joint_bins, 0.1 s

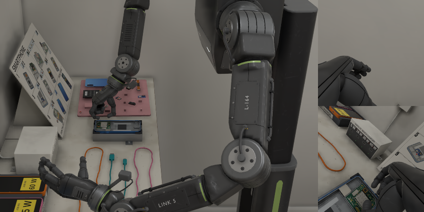R joints 75 58 -139 106 155 28 -52, 397 -251 58, -2 17 -99, 97 24 2, 15, tips 14 20 91, 14 59 92, 5 37 62, -8 34 56, -18 32 50. L joints 6 48 -31 78 19 47 114, 511 270 249, 30 -94 17, -91 -34 -23, 81, tips 13 10 103, 18 -89 104, 3 -89 105, -11 -90 102, -24 -88 86. Torso joints 880. Base. Camera 450 1328 971, -13 -87 -48, -99 14 3

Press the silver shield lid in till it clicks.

124 128 132 130 133 138 133 47 128 128 128 128 128 128 128 128 128 128 128 128 128 128 128 128 128 128 128 128 128 128 255 128 128 128 128 128 128 128 128 128 128 128 128 128 128 128 128 128 128 128
